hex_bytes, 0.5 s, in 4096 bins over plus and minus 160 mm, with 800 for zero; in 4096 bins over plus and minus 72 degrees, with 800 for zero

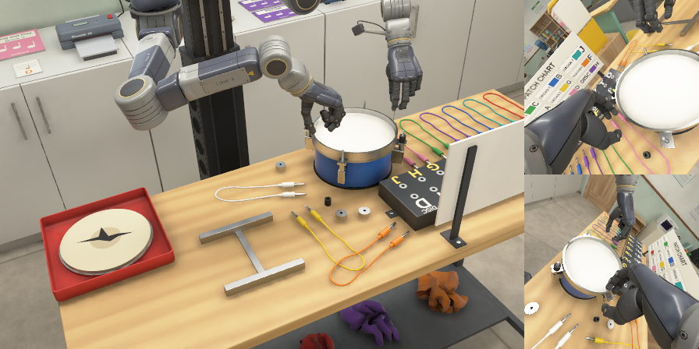R 97 681 1079, -1 100 0, 93 1 36, 27, tips 15 26 124, 24 68 125, 6 68 125, -10 40 66, -22 39 59. L 304 712 1232, 0 100 -1, -9 1 100, 27, tips 15 -26 124, 24 -68 126, 6 -68 125, -10 -41 65, -21 -40 58. Base. Camera 866, -4 60 80, 100 6 0

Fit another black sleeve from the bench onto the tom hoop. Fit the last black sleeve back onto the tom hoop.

52378FD707F77FFAF9B828008008008008008008008008008008008007FD80080C7C1AA4C467FF8086A1B8A80080080080080080080080080080080D8077FB80E809800800800
